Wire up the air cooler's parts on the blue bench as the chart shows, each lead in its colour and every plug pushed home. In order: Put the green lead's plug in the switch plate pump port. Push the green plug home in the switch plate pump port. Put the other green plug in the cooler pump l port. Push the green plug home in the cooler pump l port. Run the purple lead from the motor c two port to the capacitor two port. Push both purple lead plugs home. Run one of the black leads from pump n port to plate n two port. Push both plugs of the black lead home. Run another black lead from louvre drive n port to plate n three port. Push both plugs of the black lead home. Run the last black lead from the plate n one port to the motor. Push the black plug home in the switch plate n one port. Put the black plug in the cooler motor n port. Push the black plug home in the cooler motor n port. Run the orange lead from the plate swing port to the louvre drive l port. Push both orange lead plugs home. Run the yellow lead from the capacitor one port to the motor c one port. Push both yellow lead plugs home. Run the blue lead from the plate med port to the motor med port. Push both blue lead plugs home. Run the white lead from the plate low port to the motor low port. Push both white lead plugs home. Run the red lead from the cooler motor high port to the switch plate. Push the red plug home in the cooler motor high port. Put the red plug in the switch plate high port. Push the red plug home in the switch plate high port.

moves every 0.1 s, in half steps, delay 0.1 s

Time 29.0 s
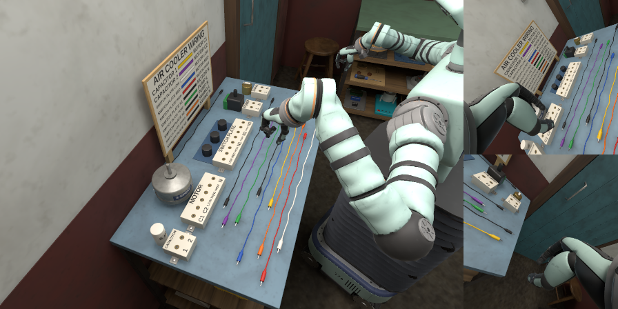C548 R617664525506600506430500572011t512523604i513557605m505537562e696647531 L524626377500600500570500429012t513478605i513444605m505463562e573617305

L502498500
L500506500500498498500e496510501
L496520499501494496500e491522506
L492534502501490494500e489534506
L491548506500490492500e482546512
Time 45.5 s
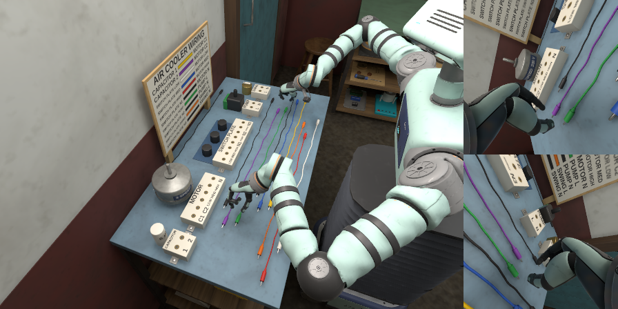C548 R557688503515593534408500539011t512522604i513557605m506536562e630619520 L500689364486593465592500462012t513478605i513444605m505463562e542643297

Re516560501
Re516564497
Re517572493
Re516578489
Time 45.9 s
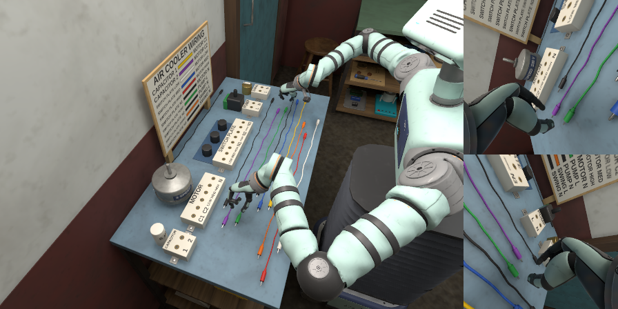C548 R557688503515593534408501539011t512522604i513557605m506536562e635635520 L500689364486593465592500462012t513478605i513444605m505463562e542643297

Re513584483
Re512590475
Re508594466
Re504574467
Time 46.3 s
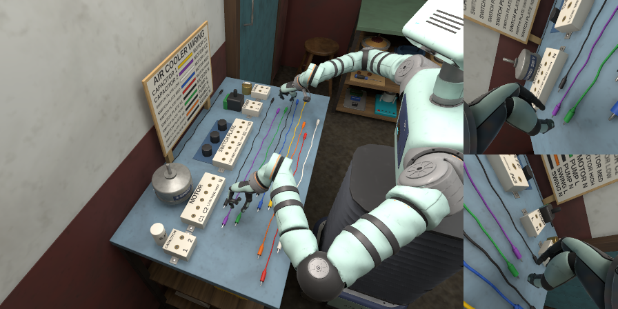C548 R557688504515593533408501539011t512522604i513557605m506536562e638649517 L500689364486593465592500462012t513478605i513444605m505463562e541643297

hold
hold
hold
hold
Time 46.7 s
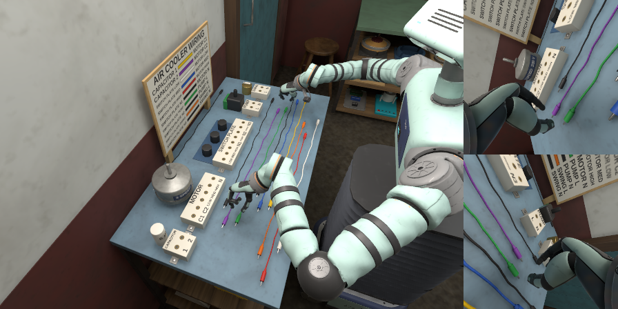C548 R557689503515593534408501539011t512522604i513557605m506536562e639658513 L500689364486593465592500462012t513478605i513444605m505463562e542643297

R502502498506500499500 L502502500496500501500
R502508498513500495500 L504508501489500504500
R501516496521500492500 L507516503480500510500
R499524494526498489500 L507524505474498511500
